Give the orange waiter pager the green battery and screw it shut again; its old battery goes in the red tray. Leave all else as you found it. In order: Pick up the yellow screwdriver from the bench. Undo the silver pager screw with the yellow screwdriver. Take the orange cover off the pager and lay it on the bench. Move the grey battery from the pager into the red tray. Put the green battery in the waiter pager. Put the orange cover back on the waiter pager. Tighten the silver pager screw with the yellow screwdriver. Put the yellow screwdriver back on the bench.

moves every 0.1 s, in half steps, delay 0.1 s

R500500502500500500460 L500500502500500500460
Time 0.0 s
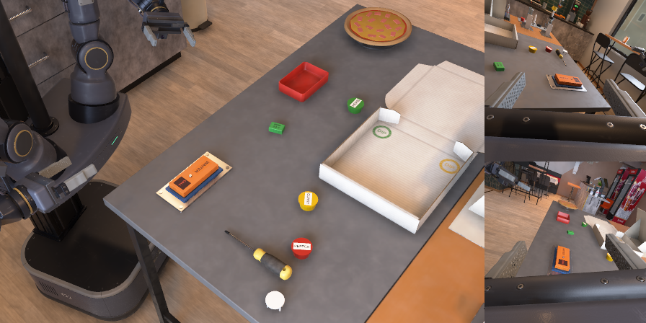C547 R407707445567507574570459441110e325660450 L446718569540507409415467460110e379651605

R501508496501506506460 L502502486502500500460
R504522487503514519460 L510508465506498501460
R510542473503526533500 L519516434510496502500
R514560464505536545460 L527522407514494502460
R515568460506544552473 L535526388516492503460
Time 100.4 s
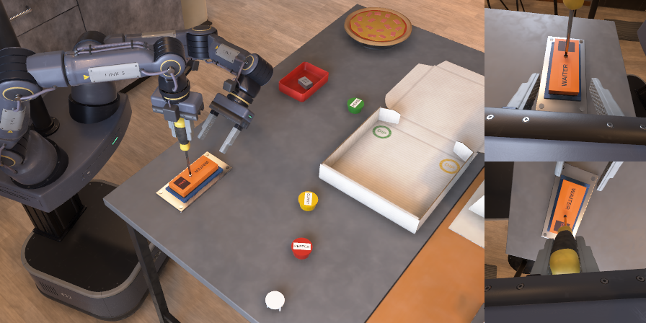C547 R458724480501600500595499467029e380663467 L472748496446557439425500566070e463735595

R498490500502474500500
R498488500500436500500
R498490502500400500500e508512479
R496496501500380500500
R498498500500378500500
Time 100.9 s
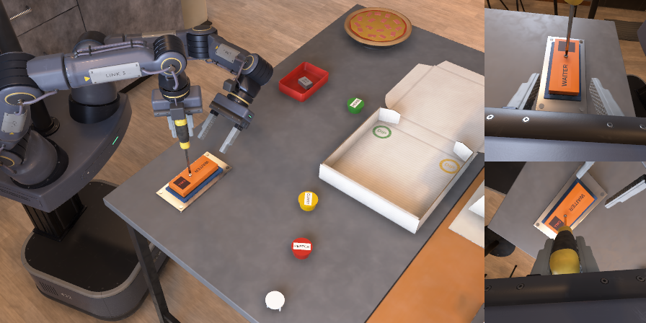C547 R458722480500600501595500530029e381664464 L472748496446557439425500566070e463735595

R498498500500378500500
R498498500500378500500
R496498499500376500500
R496498499500374500500e512518478
R498498500500376500500
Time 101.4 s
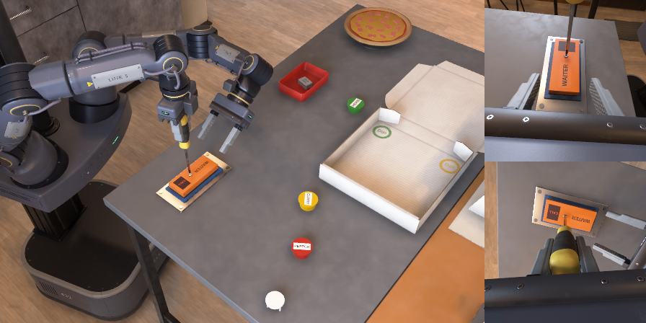C547 R458722480499600500517500598029e383667459 L472748496446557439425500566070e463735595

R498500500500374500500
R498498500500376500500
R498498500500374500500
R498498500500376500500
R498500500500374500500e511520480
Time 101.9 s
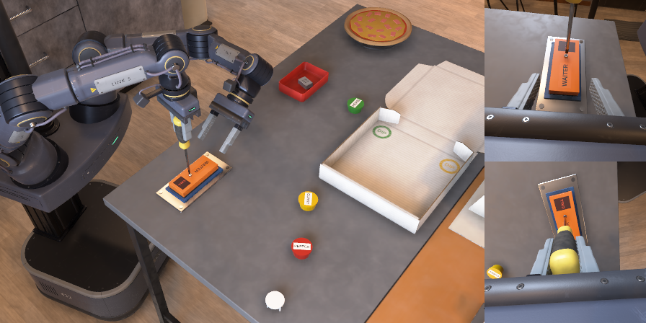C547 R458722480499600499420500559029e385671455 L472748496446557439425500566070e463735595

R498498502500376500500
R498498500500376500500
R498498500500374500500
R498500500500374500500e509522481
R498500502500376498500
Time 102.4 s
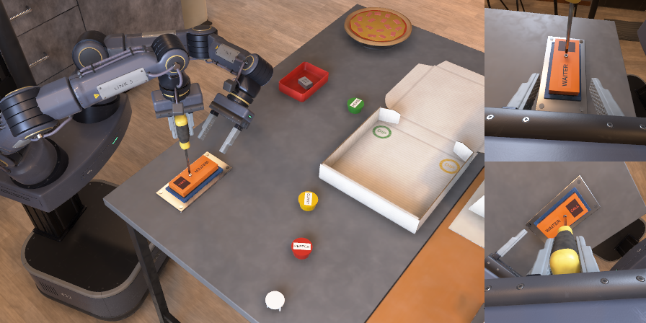C547 R458722480500600499411499455029e387676450 L472748496446557439425500566070e463735595

R498500502500378498500
R496500499500394500500
R498502500500410500500e512522488
R498506500500448500500
R498510502500486500500
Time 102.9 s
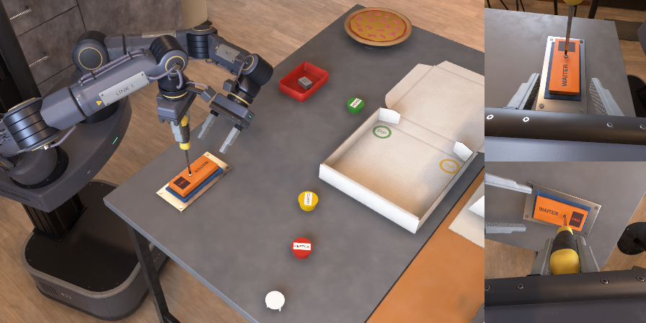C547 R458723480501600500472500404029e388679447 L472748496446557439425500566070e463735595

R498508502500546500500
R498504500500594500500
R498502500500622500500
R498502500500628500500e495484515
R498502500500626500500
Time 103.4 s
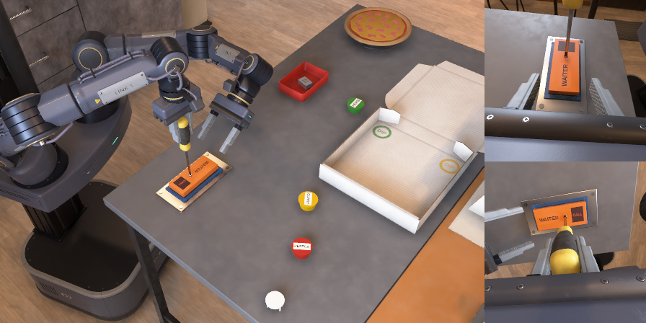C547 R458724480501600499416500446029e387676449 L472748496446557439425500566070e463735595

R498502500500630500500
R498502500500628500500
R498502500500628500500e497486516
R498502500500626500500
R498502500500626500500
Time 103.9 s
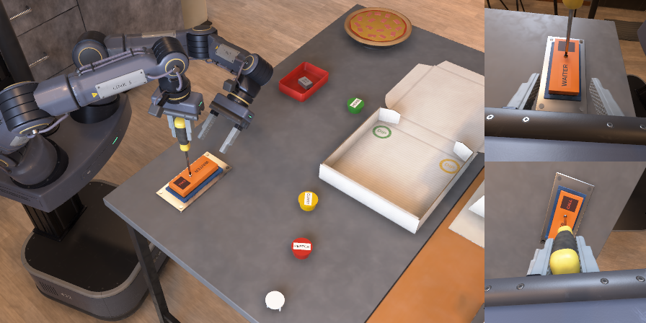C547 R458724480500600500415500552029e385672454 L472748496446557439425500566070e463735595

R498502500500626500500
R496502501500626500500
R498502502500626500500e497490516
R498502502500628500500
R498502500500628500500
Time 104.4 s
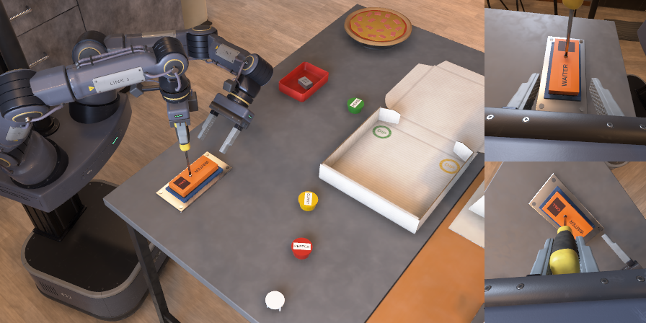C547 R458724480500600500508500600029e383668458 L472748496446557439425500566070e463735595

R498502500500628500500
R498502500500628500500
R498502500500626500500
R496502499500628500500e495490515
R496502501500626500500
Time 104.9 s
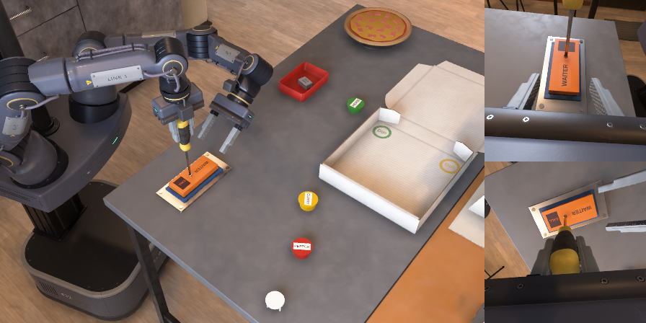C547 R458724480500600501593500538029e381665464 L472748496446557439425500566070e463735595

R498502500500620500500
R498502500500604500500
R498502500500566500500
R498502500500528500500
hold
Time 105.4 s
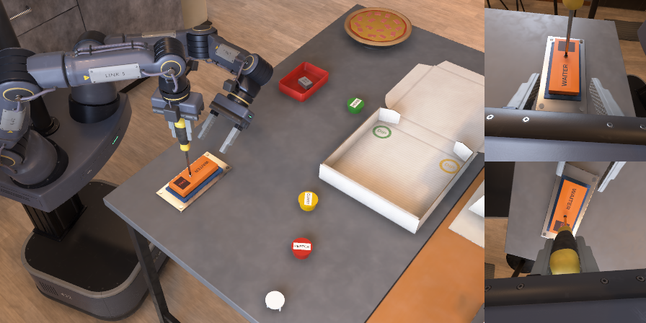C547 R458724480500600501595500468029e380663467 L472748496446557439425500566070e463735595

hold
R496496499500492500500
R496490499500476500500
R496488501500436500500
R498490502500400500500
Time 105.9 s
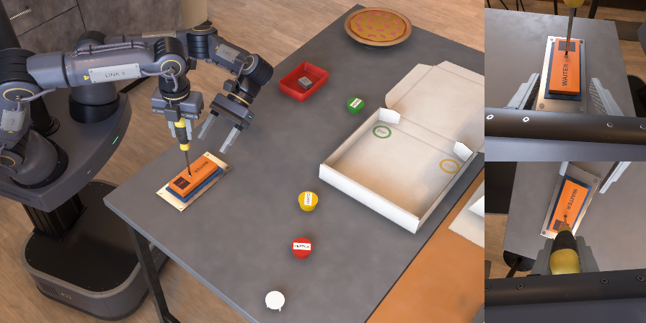C547 R458722480500600501599500487029e380663466 L472748496446557439425500566070e463735595

R498496500500380500500e510516475
R498498500500376500500
R498498498500374500500
R498498500500376500500
R498498500500374500500
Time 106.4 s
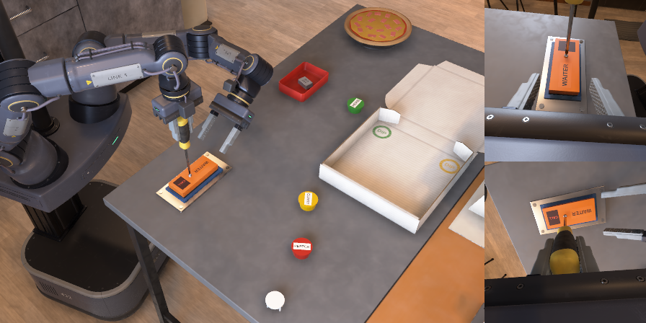C547 R458722480499600500558500581029e382666461 L472748496446557439425500566070e463735595

R498498502500374500500
R496498499500376500500e512518478
R496500499500374500500
R498500500500374500500
R498498502500376500500
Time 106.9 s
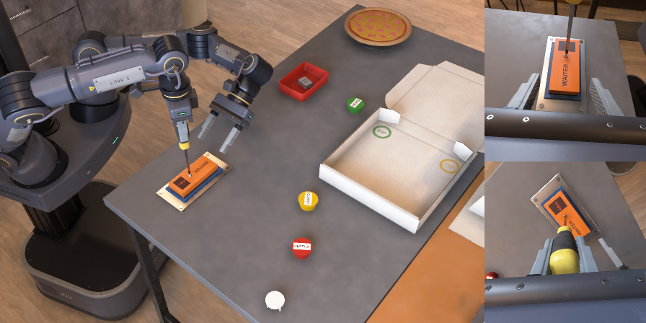C547 R458722480499600500454500589029e384670456 L472748496446557439425500566070e463735595

R498498502500374500500
R498498500500376500500
R498498500500376500500e511522480
R498498500500374500500
R498500500500374500500
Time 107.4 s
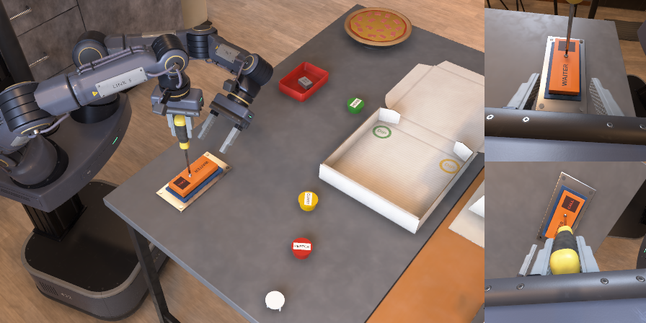C547 R458722480500600499400500497029e386674452 L472748496446557439425500566070e463735595

R498498500500376500500
R498498500500374500500
R498500502500380500500e511524482
R498500502500394498500
R498502500500410500500
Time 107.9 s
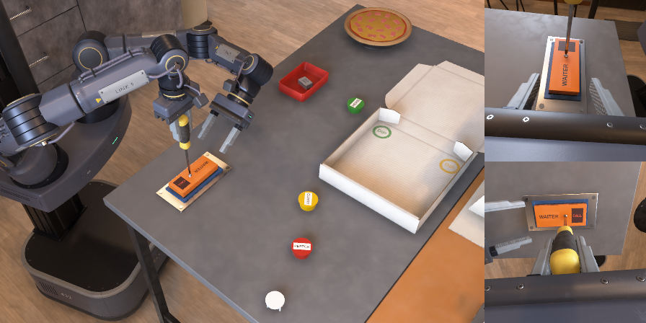C547 R458722480501600499453500412029e388679448 L472748496446557439425500566070e463735595

R498506500500446500500
R498510500500488500500
R498508500500546500500
R498502500500594500500
R498502502500620500500e494486513
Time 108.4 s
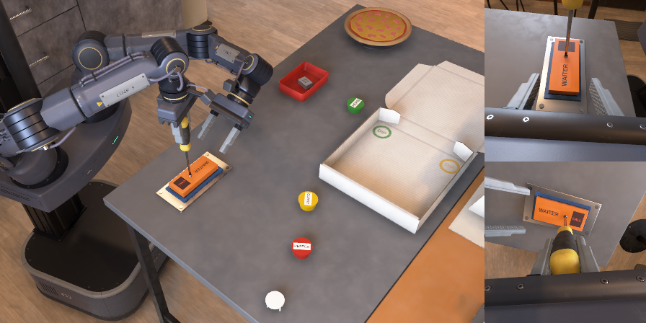C547 R458724480501600500446500416029e387678448 L472748496446557439425500566070e463735595

R498502502500626500500
R498502500500626500500
R498502500500628500500
R496502499500626500500e495486515
R498502502500626500500
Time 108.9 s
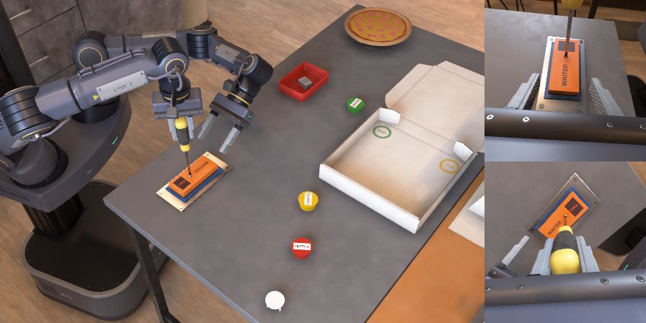C547 R458724480500600499401500511029e385673452 L472748496446557439425500566070e463735595

R498502500500626500500
R498502502500624500500
R498502502500626500500e497488516
R498502502500628500500
R498502500500628500500
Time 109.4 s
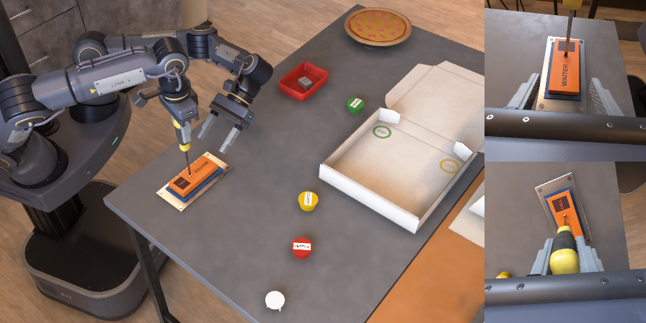C547 R458724480499600500465500594029e384669457 L472748496446557439425500566070e463735595

R498502500500628500500
R496502499500626500500
R496502499500624500500
R498502502500628500500e498492514
R498502502500628500500
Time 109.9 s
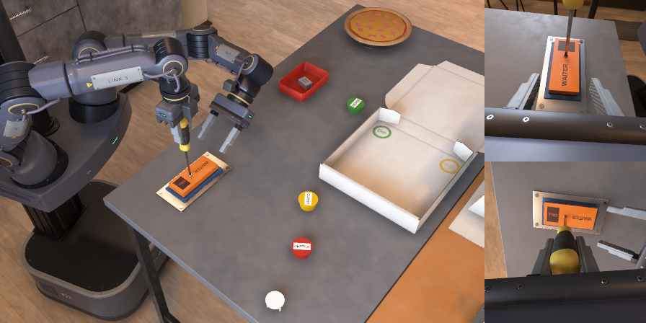C547 R458724480500600501560500580029e382666461 L472748496446557439425500566070e463735595

R498502500500626500500
R498502500500626500500
R498502502500620500500
R498502502500604500500
R498502500500564500500
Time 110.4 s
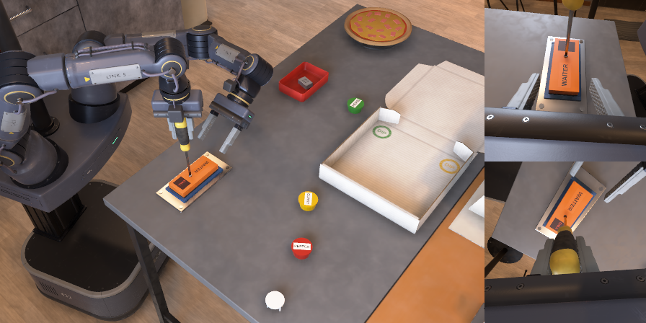C547 R458724480500600500598500478029e380663467 L472748496446557439425500566070e463735595

R498502500500526500500
hold
hold
R496496499500490498500
R496490499500474500500
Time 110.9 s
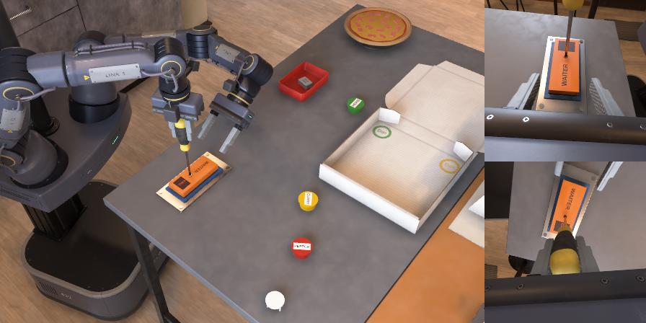C547 R458724480500600501595500469029e380663467 L472748496446557439425500566070e463735595

R498488500500436500500
R498490502500400500500
R498496500500382500500e510516475
R496498499500378500500
R498498500500376500500
